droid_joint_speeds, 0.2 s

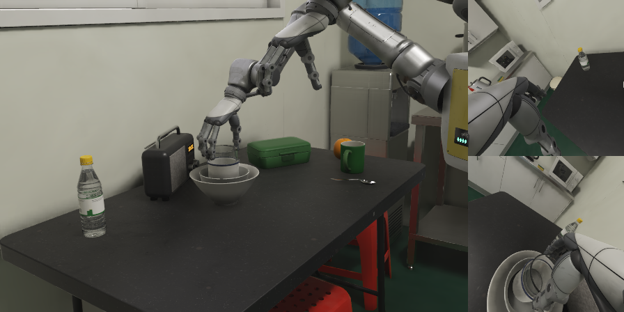R joints -41 138 20 110 118 -15 7, 600 -441 158, 0 0 -100, 94 34 0, 88, tips 10 -1 134, 25 102 135, 7 103 135, -11 101 132. L joints 116 33 -71 81 -98 91 -107, 588 -91 374, 0 0 -100, -100 0 0, 104, tips 9 10 133, 25 -112 135, 6 -113 135, -11 -113 131. Torso joints 573. Camera 1086 795 509, -37 -89 -27, -92 39 -3

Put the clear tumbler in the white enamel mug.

[0.00, 0.00, 0.00, 0.00, 0.00, 0.00, 0.00, 0.15, 0.000, 0.000, 0.000, 0.000, 0.000, 0.000, 0.000, 0.000, 0.000, 0.000, 0.000, 0.000, 0.00, 0.00, 0.00, 0.00, 0.00, 0.00, 0.00, 0.00, 0.000, 0.000, 0.000, 0.000, 0.000, 0.000, 0.000, 0.000, 0.000, 0.000, 0.000, 0.000, 0.000]
